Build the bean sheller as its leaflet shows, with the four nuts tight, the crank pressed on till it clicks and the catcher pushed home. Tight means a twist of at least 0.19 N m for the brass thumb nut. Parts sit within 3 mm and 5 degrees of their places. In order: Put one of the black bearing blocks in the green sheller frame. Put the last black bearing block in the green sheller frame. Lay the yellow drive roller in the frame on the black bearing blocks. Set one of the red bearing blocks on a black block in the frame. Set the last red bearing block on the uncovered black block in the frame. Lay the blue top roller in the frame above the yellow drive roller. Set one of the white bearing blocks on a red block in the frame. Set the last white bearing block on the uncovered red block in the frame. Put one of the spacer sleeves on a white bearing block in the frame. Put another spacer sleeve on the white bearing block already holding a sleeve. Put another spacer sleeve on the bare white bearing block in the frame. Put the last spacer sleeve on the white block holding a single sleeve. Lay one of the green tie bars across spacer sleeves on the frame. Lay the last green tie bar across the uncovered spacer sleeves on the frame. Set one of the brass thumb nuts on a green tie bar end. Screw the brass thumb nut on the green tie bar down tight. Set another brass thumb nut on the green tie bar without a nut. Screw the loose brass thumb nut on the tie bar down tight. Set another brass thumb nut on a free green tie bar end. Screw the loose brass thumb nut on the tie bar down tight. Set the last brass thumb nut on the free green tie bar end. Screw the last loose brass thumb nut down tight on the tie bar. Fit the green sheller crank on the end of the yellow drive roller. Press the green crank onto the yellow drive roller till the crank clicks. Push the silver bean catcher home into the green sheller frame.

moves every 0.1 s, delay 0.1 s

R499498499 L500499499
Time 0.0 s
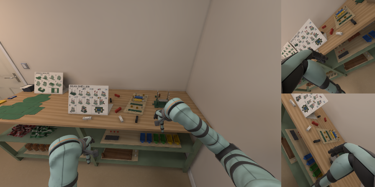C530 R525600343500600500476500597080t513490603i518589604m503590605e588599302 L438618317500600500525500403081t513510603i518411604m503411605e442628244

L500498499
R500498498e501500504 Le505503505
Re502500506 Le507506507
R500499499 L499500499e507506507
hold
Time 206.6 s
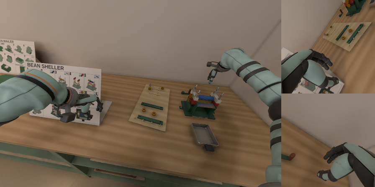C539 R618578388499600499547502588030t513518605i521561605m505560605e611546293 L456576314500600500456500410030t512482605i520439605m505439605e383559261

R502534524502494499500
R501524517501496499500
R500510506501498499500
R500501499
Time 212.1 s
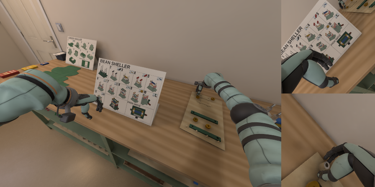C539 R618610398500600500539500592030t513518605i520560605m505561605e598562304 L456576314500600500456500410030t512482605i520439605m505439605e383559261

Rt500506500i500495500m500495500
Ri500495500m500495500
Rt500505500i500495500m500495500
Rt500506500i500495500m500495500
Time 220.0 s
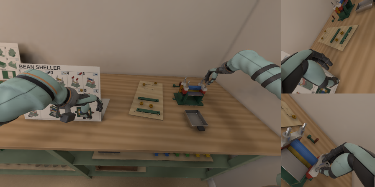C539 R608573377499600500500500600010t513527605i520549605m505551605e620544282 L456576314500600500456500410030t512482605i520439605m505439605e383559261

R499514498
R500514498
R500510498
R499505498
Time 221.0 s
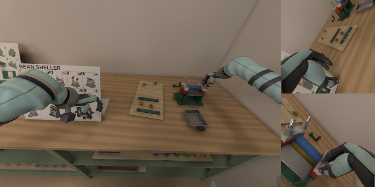C539 R608580377499600500500500600010t513527605i519549605m505551605e621546281 L456576314500600500456500410030t512482605i520439605m505439605e383559261

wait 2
Rt499510498m500496499
hold
Rt500505498i500498499m500498499
Rt501500500i500500501m500500499
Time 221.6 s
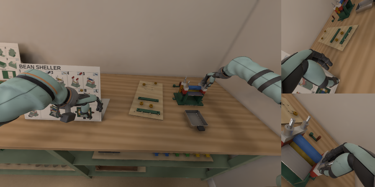C539 R608580377499600500500500600010t512527605i519549605m505551605e621546282 L456576314500600500456500410030t512482605i520439605m505439605e383559261

Rt501499500i500501500m500501500
Rt500498500i500502500m500501500
Ri500502499m500502500
Rt500498500i500503500m500503500
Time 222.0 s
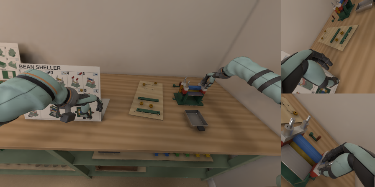C539 R608580377499600500500500600014t513525605i520551605m505552605e620546281 L456576314500600500456500410030t512482605i520439605m505439605e383559261

Rt500493499i500509500m500508500
hold
hold
Rt500498500i500503500
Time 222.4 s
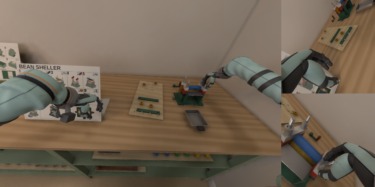C539 R608580377499600500500500600027t512519604i520559605m505559605e621546281 L456576314500600500456500410030t512482605i520439605m505439605e383559261

hold
hold
R499492498
R499480498
R497467498
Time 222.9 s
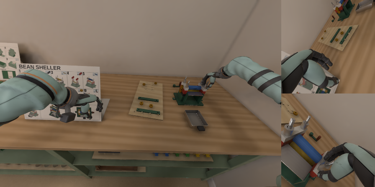C539 R608579377499600500500500600030t512518605i520561605m505560605e620546281 L456576314500600500456500410030t512482605i520439605m505439605e383559261

R494458498
R482464499500501500500
R463482499500502500500
R451496499500502499500
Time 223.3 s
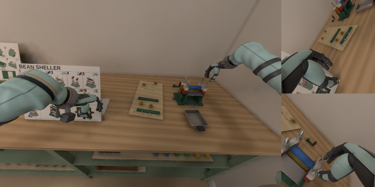C539 R604564377498600500501500600030t512518605i520561605m505560605e618542284 L456576314500600500456500410030t512482605i520439605m505439605e383559261

R448500499500503500500
R448500499500503500500
R449500499500502500500
R449500498500502500500
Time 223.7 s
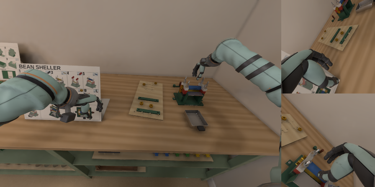C539 R583564377499600500505500600030t512518605i520561605m505560605e614543290 L456576314500600500456500410030t512482605i520439605m505439605e383559261

R448501498500502500500
R448501499500502500500
R448502499500502500500
R450505499500502500500
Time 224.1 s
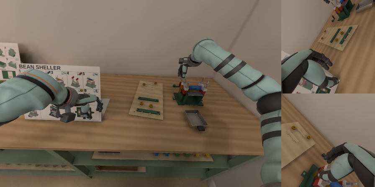C539 R560565377500600500509500600030t512518605i520561605m505560605e604545300 L456576314500600500456500410030t512482605i520439605m505439605e384559261

R451511499500502500500
R454518498501503500500
R458525498
R462531499500502500500
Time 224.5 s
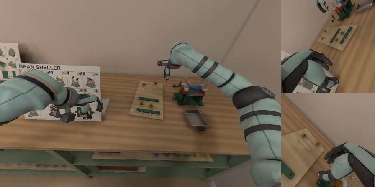C539 R539571377500600500513500599030t512518605i520561605m505560605e592548308 L456576314500600500456500410030t512482605i520439605m505439605e384559261

R466536499500502500500
R470539499500502501500
R473541498500502501500
R481538498500502500500
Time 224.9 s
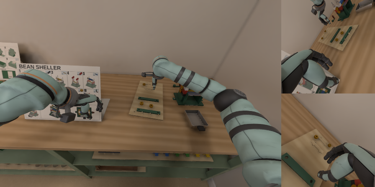C539 R524587377500600500516500599030t512518605i520561605m505560605e582555313 L456576314500600500456500410030t512482605i520439605m505439605e384559261

R492533499
R498523499
R500510498
hold
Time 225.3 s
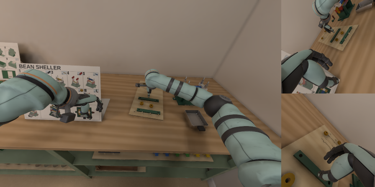C539 R518602377501600499517500598030t512518605i520561605m505560605e577563313 L456576313500600500456500410030t512482605i520439605m505439605e384559261

R501498499
hold
R501504499t500498500i500502500m500503500
R501516499
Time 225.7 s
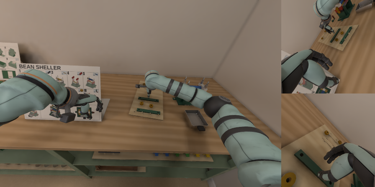C539 R518602377500600500517500598030t512518605i520561605m505560605e578563313 L456576314500600500456500410030t512482605i520439605m505439605e384559261

R501522499i500502500
R501521499
R500514498
R500505498
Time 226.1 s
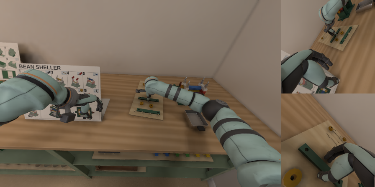C539 R519612377500600500517500598034t512516604i520563605m505563605e577568312 L456576314500600500456500410030t512482605i520439605m505439605e384559261

hold
Rt501499500
hold
Rt501505500i500495500m500495500
Rt501504500
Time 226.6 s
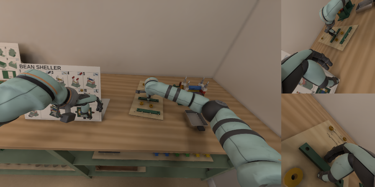C539 R519612378500600500517500598034t512516604i520563605m505563605e577568313 L456576314500600500456500410030t512482605i520439605m505439605e384559261

hold
Rt500505500i500494500m500495500
Rm500495500
Rt500505500i500493500m500495500
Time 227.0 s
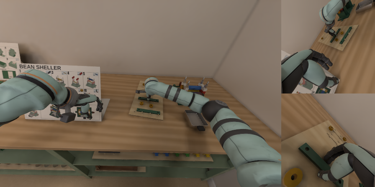C539 R519612378500600500518500598028t512519605i520562606m505557605e577568313 L456576314500600500456500410030t512482605i520439605m505439605e384559261

Rt500505500i500492499m500495500
Rt500505500i500492499m500495500
Rt500500499i500491499m501500500
Rt500499500i500494500
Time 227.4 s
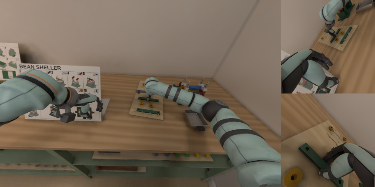C539 R519612378500600500518500598020t512522605i520556605m505554606e577568313 L456576314500600500456500410030t512482605i520439605m505439605e384559261

Rt500501500i500499500m500499500
Rt501510498i499497499m499495498
Rt502519494i499493497m499491496
Rt503525491i498490496m499488495
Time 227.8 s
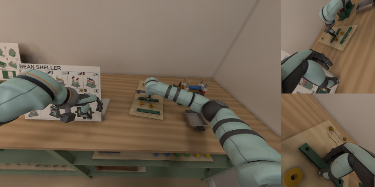C539 R519612378500600500517500598019t512522605i520554605m505553605e577568313 L456576314500600500456500410030t512482605i520439605m505439605e384559261

R500497499
R500487500t503523492
R501472500i499490497
R503459499
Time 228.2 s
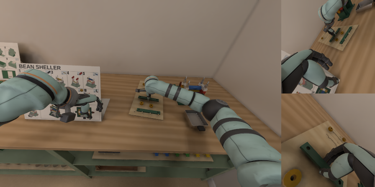C539 R519609377500600499517501598016t513524604i519554605m505553605e577567312 L456576314500600500456500410030t512482605i520439605m505439605e384559260

R509452499501499500500
R518452501500498500500
R526455503500498500500
R531458505500498500500
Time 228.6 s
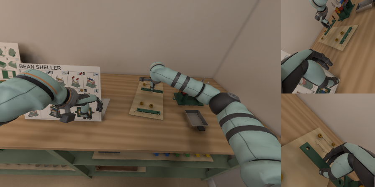C539 R524589378500600500515500599016t513524604i520554605m505553605e581559313 L456576314500600500456500410030t512482605i520439605m505439605e384559261

R534460505500497500500
R536463505500497500500
R540468505500497500500
R543474506500497500500
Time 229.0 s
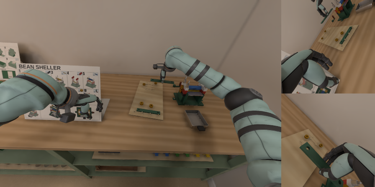C539 R539573381500600500511500599016t513524604i520554605m505553605e590550310 L456576314500600500456500410030t512482605i520439605m505439605e384559261

R546481507500497500500
R549487507500498499500
R550491507500498499500
R550494508500498500500
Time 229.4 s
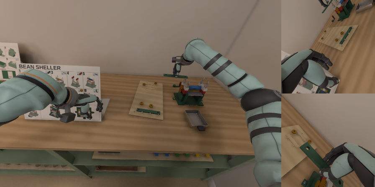C539 R560566384500600500507500600016t513524604i520554605m505553605e599547304 L456576314500600500456500410030t512482605i520439605m505439605e384559261

R550495507500497500500
R550495507t501522492
R547495507501498499500
R542496506501498499500
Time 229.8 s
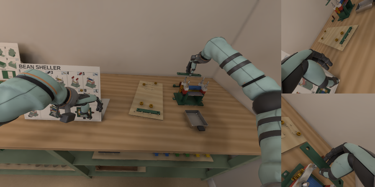C539 R582564388500600500503500600016t512524604i520554605m505553605e605546300 L456576314500600500456500410030t512482605i520439605m505439605e383559261

R531498503500498499500
R515501501
R504502499
hold
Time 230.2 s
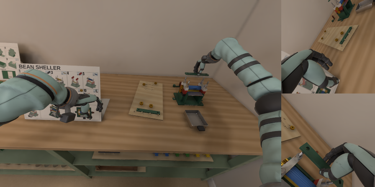C539 R593565390500600500501500600016t512524604i520553605m505553605e606546299 L456576314500600500456500410030t512482605i520439605m505439605e383559261

hold
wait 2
R499498499
R499499499
R498500498
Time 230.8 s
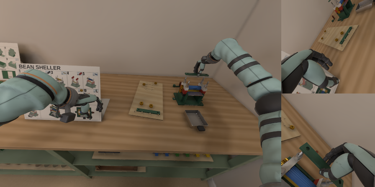C539 R593565390501600500501500600016t512524604i520553605m505553605e606546299 L456576314500600500456500410030t512482605i520439605m505439605e383559261

R498502498500499500500
R499504498
R499504498
hold
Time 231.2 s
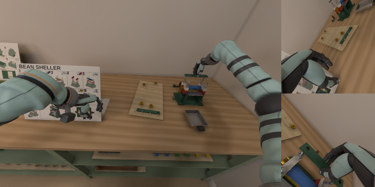C539 R593568390501600499500501600016t512524604i520553605m505553605e606547298 L456576314500600500456500410030t512482605i520439605m505439605e383559261

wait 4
R499497498
hold
hold
hold
R499499498
R499500498
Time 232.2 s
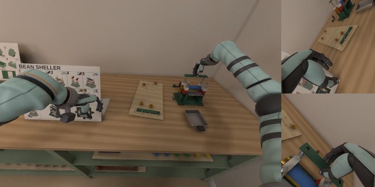C539 R593568390501600500500500600016t512524604i520553605m505553605e606547298 L456576314500600500456500410030t512482605i520439605m505439605e383559261

R500501499
R500502499
R499501498
hold
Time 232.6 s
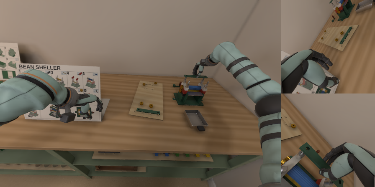C539 R593569390501600500500500600016t512524604i520553605m505553605e607548298 L456576314500600500456500410030t512482605i520439605m505439605e383559261

hold
R499502498
R499507498
R500508498
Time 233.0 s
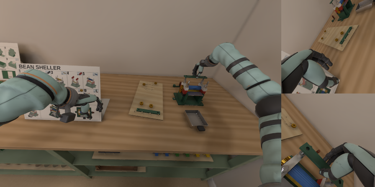C539 R593570390501600500500500600016t512524604i520553605m505553605e607549298 L456576314500600500456500410030t512482605i520439605m505439605e383559261

R500507498
R499505499
R499504499
R499502498
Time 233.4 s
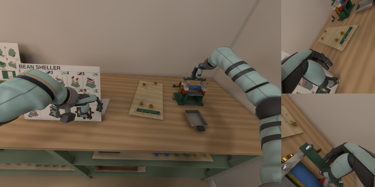C539 R593574390501600500500500600016t512524604i520553605m505553605e608550297 L456576314500600500456500410030t512482605i520439605m505439605e383559261

hold
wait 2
Rt501516495i499492498m500491497
Rt500506499i500497499m500497499
Rt500499500i500501500m500501500
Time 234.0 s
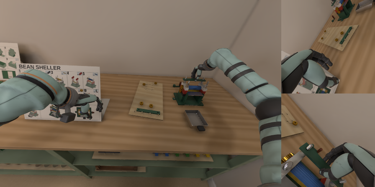C539 R593575390501600500500500600016t512524604i520554605m505553605e608551297 L456576314500600500456500410030t512482605i520439605m505439605e383559261

Rt500499500i500501500m500501500
Rt500499500i500502500m500502500
Rt500498500i500502500m500502500
Rt500495500i500506500m500507500
Rt501495500
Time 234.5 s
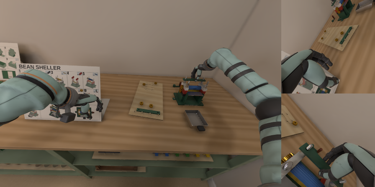C539 R593575390501600500500500600022t512521605i520556605m505556606e608551297 L456576314500600500456500410030t512482605i520439605m505439605e383559261

hold
hold
R499496499
R499485499
